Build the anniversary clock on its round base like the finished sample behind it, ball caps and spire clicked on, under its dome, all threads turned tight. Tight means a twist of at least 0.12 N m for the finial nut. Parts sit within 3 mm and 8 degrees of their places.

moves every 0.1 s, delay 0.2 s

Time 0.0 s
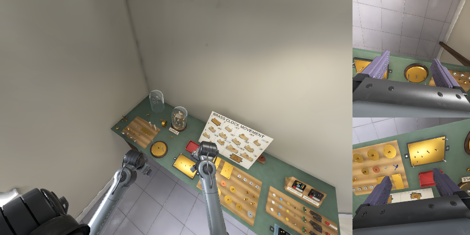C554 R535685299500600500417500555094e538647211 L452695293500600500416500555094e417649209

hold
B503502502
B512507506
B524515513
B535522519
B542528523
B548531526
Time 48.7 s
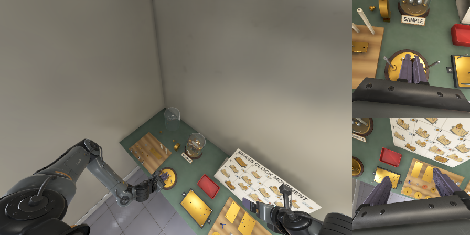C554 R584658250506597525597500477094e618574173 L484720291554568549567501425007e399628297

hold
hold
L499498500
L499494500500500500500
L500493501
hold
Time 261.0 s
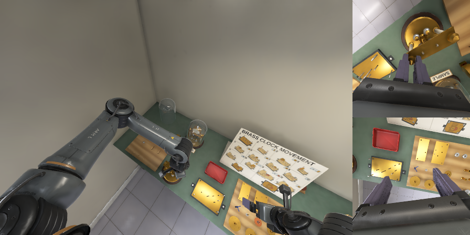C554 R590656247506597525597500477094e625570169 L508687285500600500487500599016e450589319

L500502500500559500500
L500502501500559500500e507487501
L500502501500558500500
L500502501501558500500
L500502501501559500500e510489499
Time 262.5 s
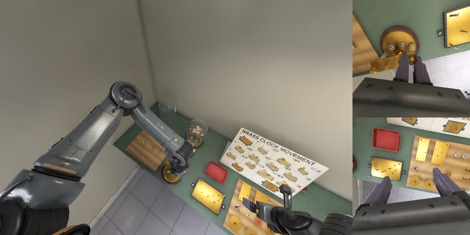C554 R590655247506597525597500477094e625570169 L508686285499600500550500413016e461571319

L501501500500547500500e500501500
L501501500500548500500e499503500
L501501500500548500500
L501501500500549500500e499501501
L500501500500549500500
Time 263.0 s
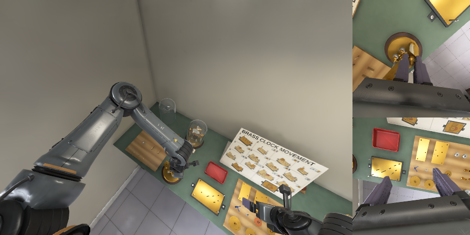C554 R590656247506597525597500477094e625570169 L508687285500600500487500401016e461572319

L499501501500549500500e497502501
L500501501500549500500e498504500
L500501500500545500500
L501501500500529500500
L501501500500511500500
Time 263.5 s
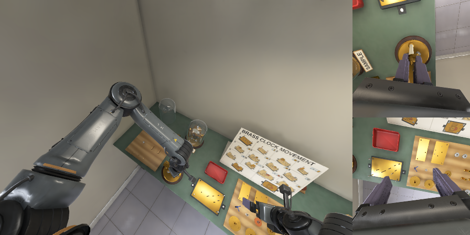C554 R590655247506597525597500477094e625570169 L508687285500600500418500442016e460572319

hold
hold
L500501500500519500500
L500501500500536500500
L500500500500527500500
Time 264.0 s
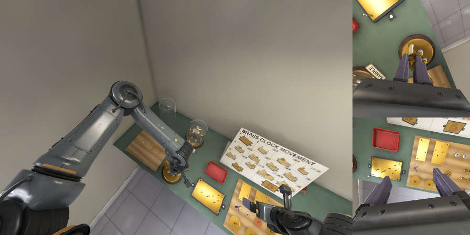C554 R590655247506597525597500477094e625570169 L508687285500600500404500473016e462570319

hold
hold
hold
L500500500500500500510
L500500500500500500507
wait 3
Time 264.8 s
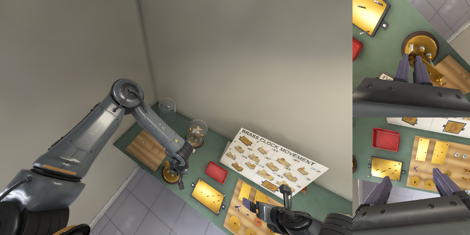C554 R590655247506597525597500477094e625570169 L508687285500600500400500508015e463568318

hold
hold
hold
L500488500
L500476501500498500520
L500474506500489500500
